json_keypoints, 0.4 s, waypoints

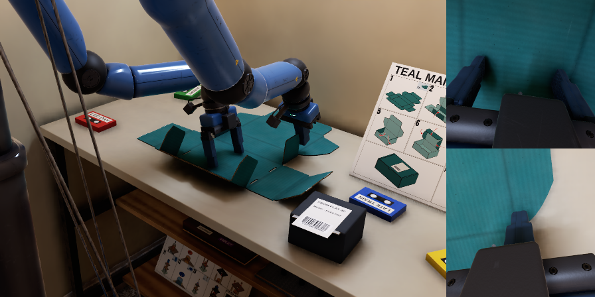R 689 -116 46, 38 1 -93, 3 -100 1, 0. L 515 10 18, 0 -26 -97, -100 0 0, 94. Base. Camera -430 -801 680, 67 58 -46, 66 -75 2
{"right": {"points": [643.8, -116.7, 157.4, 689.0, -106.1, 46.3, 689.5, -126.0, 46.4]}, "left": {"points": [514.7, 40.6, 133.8, 458.2, 9.5, 17.8, 571.7, 9.9, 17.9]}, "base": [0.0, 0.0, 0.000]}

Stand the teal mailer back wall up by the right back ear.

{"right": {"points": [643.6, -116.5, 152.8, 688.7, -105.7, 41.7, 689.3, -125.7, 41.8]}, "left": {"points": [512.8, 40.8, 121.7, 455.9, 9.5, 5.7, 569.9, 9.6, 5.8]}}
